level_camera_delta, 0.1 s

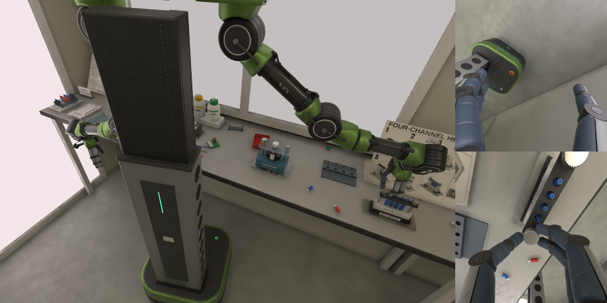R 651 689 645, 0 100 0, 8 0 -100, 19, tips 0 -20 146, 12 15 147, -12 16 147. L -684 898 1029, 23 97 -8, -30 15 94, 126, tips 0 75 145, 12 -74 147, -12 -74 147. Base. Camera 1663, 2 63 78, 100 -4 0

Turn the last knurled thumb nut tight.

R501501500500535500483t500514495i500493497m500493497 L500500500500500500500 B500500500
